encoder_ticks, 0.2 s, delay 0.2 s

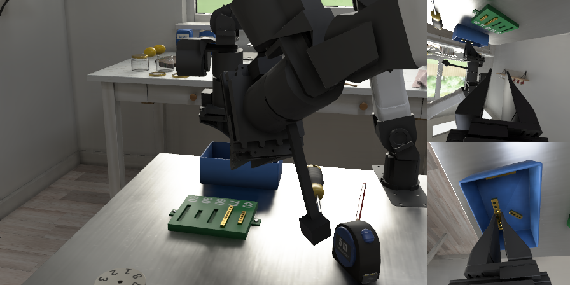R joints -2 15 102 63 94 6, 349 -315 58, 0 -7 -100, 14 99 -7, 8. L joints 32 -14 125 12 62 -19, 343 44 164, 38 -78 -49, 91 42 3, 24. Camera 320 600 375, 10 -94 -32, -99 -11 0
2029,2215,3214,2762,3117,2119,8,2413,1889,3475,2189,2757,1830,24

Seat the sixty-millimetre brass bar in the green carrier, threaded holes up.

2059,2238,3127,2850,3013,2272,0,2413,1889,3475,2189,2757,1830,24
